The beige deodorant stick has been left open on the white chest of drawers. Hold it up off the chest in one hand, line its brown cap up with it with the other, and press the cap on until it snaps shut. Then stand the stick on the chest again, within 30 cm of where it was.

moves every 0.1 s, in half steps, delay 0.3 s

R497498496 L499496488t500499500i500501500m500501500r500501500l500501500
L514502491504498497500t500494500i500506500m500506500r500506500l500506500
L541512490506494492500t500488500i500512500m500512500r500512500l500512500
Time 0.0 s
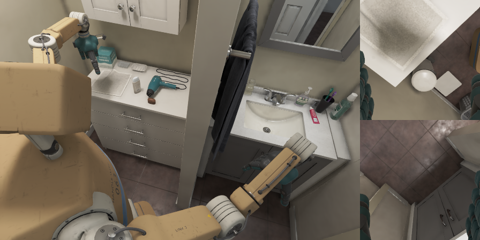C550 R604699340500600500449500586156t500404681i543593684m514593684r486593684l457593684e543662291 L372697525500600499550499413156t500597680i543407683m514407683r486407683l457407683e364623442

L566524489511490488500t500488500i500512500m500512500r500512500l500512500
L584532490513488484500t500489500i500511500m500511500r500511500l500511500
L593532494516490481500t500490499i500511500m500511500r500511500l500511500
L601526501518494478500t500490499i500511500m500511500r500511500l500511500
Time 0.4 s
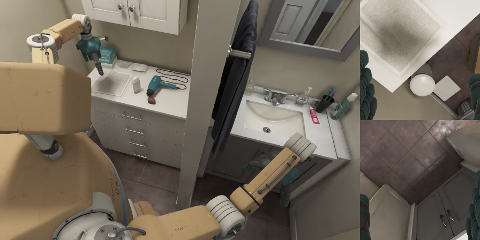C550 R604699340500600500449500586156t500404681i543593684m514593684r486593684l457593684e543662291 L379699525503600502553500415149t500590681i543415684m514415684r486415684l457415684e363623441

L602516499520496479500t500490500i500511500m500511500r500511500l500511500
L604506491519494481500t500489500i500511500m500511500r500511500l500511500
R498496495 L605500485517490484500t500489500i500511500m500511500r500511500l500511500
L602500481515488488500t500489500i500511500m500511500r500511500l500511500
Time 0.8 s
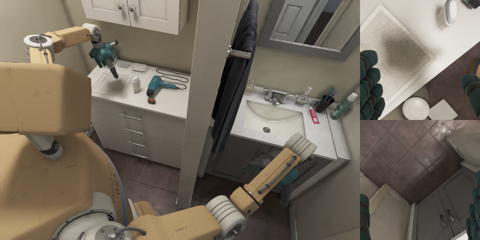C550 R604699340500600500449500586156t500404681i543593684m514593684r486593684l457593684e543662291 L402707525517597515559502419121t500576681i543429684m514429684r486429684l457429684e360623439

L583510487512490490500t500490500i500511500m500511500r500511500l500511500
L554524496t500489500i500511500m500511500r500511500l500511500
L527526500t500489500i500511500m500511500r500511500l500511500
L507512499501500498500t500489500i500505500m500505500r500505500l500505500
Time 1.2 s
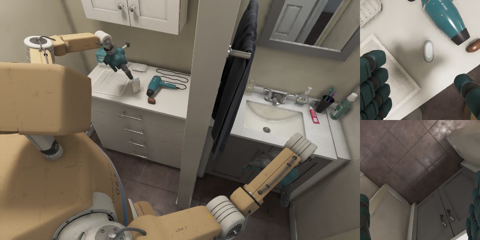C550 R604699340500600500449500586156t500404681i543593684m514593684r486593684l457593684e543662291 L424709523523593527565506424098t500566681i543442684m514442684r486442684l457442684e360627440

R497496496 Lt500489500i500505500m500505500r500505500l500505500
Lt500497500i500502500m500502500r500502500l500502500
Lt500490499i500507499m500507499r500507499l500507499
L497494496t500497500i500502500m500502500r500502500l500502500
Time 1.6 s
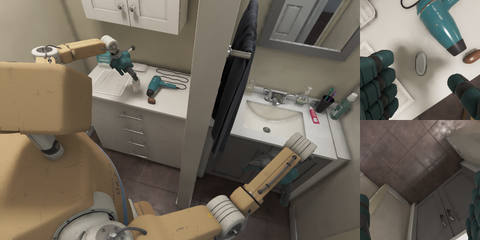C550 R604699340500600500449501586156t500404681i543593684m514593684r486593684l457593684e542662291 L428714524524593528566505425078t500555681i543451684m514451684r486451684l457451684e361634440

L499500497t500494499i500502499m500502499r500502499l500502499
L501520498t500498500i500502500m500502500r500502500l500502500
L504542502501502498500t500493500i500508500m500508500r500508500l500508500
L510558507t500488500i500512500m500512500r500512500l500512500
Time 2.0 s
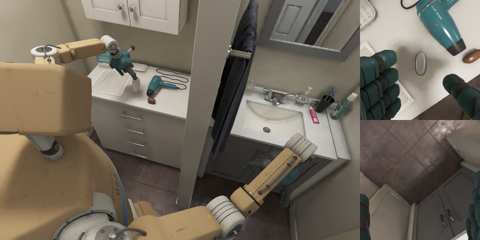C550 R604699340500600500449500586156t500404681i543593684m514593684r486593684l457593684e543662291 L428713524524593528565505425069t500550681i543455683m514455683r486455683l457455683e362634440

L514560512t500488500
L516556513502500501500t500491499i500503500m500503500r500503500l500503500
L512548511t500481496i500507499m500507499r500507499l500507499
L510538507502500501500t500497500i500502500m500502500r500502500l500502500
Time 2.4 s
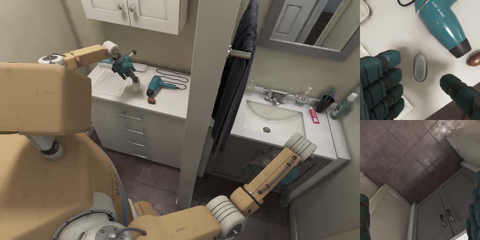C550 R604699340500600500449500586156t500404681i543593684m514593684r486593684l457593684e542662291 L430726526525593527565505424051t500542681i543465683m514465683r486465683l457465683e367649440

L506528505t500493498i500504499m500504499r500504499l500504499
L504518502t500504501i500499500m500499500r500499500l500499500
L502510501
hold
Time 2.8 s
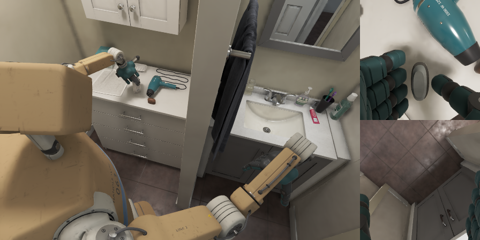C550 R604699340500600500449500586156t500404681i543593684m514593684r486593684l457593684e542662291 L433735529525593527564505424038t500532679i543468683m514468683r486468683l457468683e374658439

L499496497t500503501i500499501m500499501r500499501l500499501
hold
hold
hold
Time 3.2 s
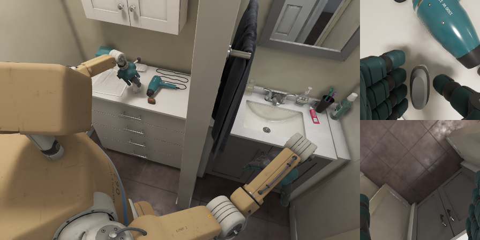C550 R604699340500600500449500586156t500404681i543593684m514593684r486593684l457593684e542662291 L433738530525593528564505424041t500535680i543468683m514468683r486468683l457468683e376660439

hold
L497492496
L497490494
L497490494
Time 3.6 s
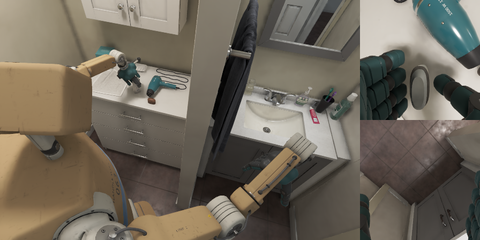C550 R604699340500600500449500586156t500404681i543593684m514593684r486593684l457593684e542662291 L434738530525593528564506424043t500536680i543467684m514467684r486467684l457467684e376660439

hold
L497494496
hold
Lt500498500i500503500m500503500r500503500l500503500
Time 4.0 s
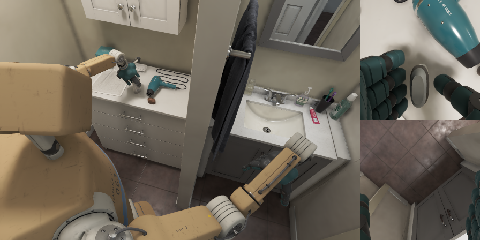C550 R604699340500600500449500586156t500404681i543593684m514593684r486593684l457593684e542662291 L433737529525593528564506424043t500536680i543467684m514467684r486467684l457467684e375659439

Lt500493500i500508500m500508500r500508500l500508500
L497496496t500488500i500513500m500513500r500513500l500513500
Lt500488500i500513500m500513500r500513500l500513500
Lt500490500i500506500m500506500r500506500l500506500
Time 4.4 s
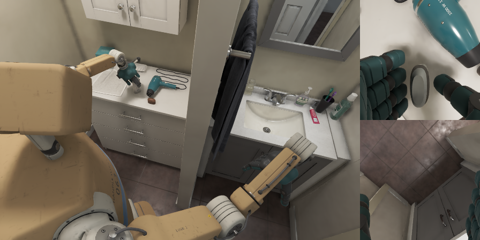C550 R604699340500600500449500586156t500404681i543593684m514593684r486593684l457593684e542662291 L433737529525593528564506424039t500534680i543470684m514470684r486470684l457470684e375659439

Lt500499500i500501500m500501500r500501500l500501500
Lt500492497i500503498m500503498r500503498l500503498
Lt500483493i500508497m500508497r500508497l500508497
Lt500476490i500511496m500511496r500511496l500511496
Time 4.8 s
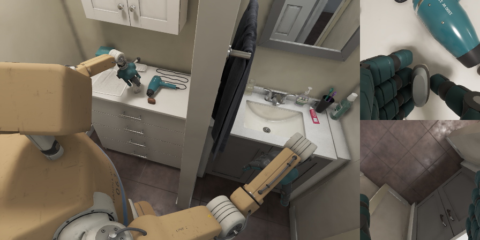C550 R604699340500600500449500586156t500404681i543593684m514593684r486593684l457593684e542662291 L433737529525593528564506424023t500527681i543479684m514479684r486479684l457479684e375659439

R497498496t500502500i500498500m500498500r500498500l500498500 L500492496t500476490
R489510499503504504500t500507500i500493500m500493500r500493500l500493500 L500470491t500476490i500512496m500512496r500512496l500512496
R481526502507510508500t500511500i500488500m500488500r500488500l500488500 L502448483
R472542501510514512500t500511500i500489500m500489500r500489500l500489500 L511450452496498498500
